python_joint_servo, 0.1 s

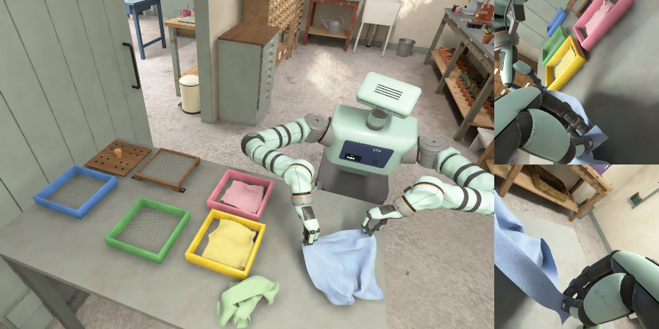R joints 93 65 -52 95 101 -78 39, 646 -155 142, 8 1 -100, 81 58 7, 0, tips 14 36 103, 18 47 105, 3 45 104. L joints 103 58 -61 105 117 -72 12, 543 29 144, 12 0 -99, -23 97 -3, 0, tips 14 -34 103, 18 -46 105, 3 -46 104. Torso joints 113. Base. Camera 1217 -186 858, -74 -22 -63, -32 95 4
right.servo_j([1.630, 1.127, -0.915, 1.660, 1.770, -1.366, 0.685])
right.gripper.move(0.000)
right.move_thumb(0.014, 0.036, 0.103)
right.move_index(0.018, 0.047, 0.105)
right.move_middle(0.003, 0.045, 0.104)
left.servo_j([1.799, 1.012, -1.069, 1.827, 2.043, -1.258, 0.217])
left.gripper.move(0.000)
left.move_thumb(0.014, -0.034, 0.103)
left.move_index(0.018, -0.046, 0.105)
left.move_middle(0.003, -0.046, 0.104)
torso.move(0.113)
base.move(0.000, 0.000, 0.000)

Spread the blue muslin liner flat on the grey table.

right.servo_j([1.675, 1.156, -0.924, 1.708, 1.736, -1.398, 0.830])
right.move_thumb(0.014, 0.044, 0.100)
right.move_index(0.017, 0.039, 0.102)
right.move_middle(0.003, 0.044, 0.104)
left.servo_j([1.827, 1.008, -1.043, 1.764, 2.109, -1.310, 0.130])
left.move_thumb(0.014, -0.043, 0.100)
left.move_index(0.017, -0.039, 0.102)
left.move_middle(0.004, -0.043, 0.103)
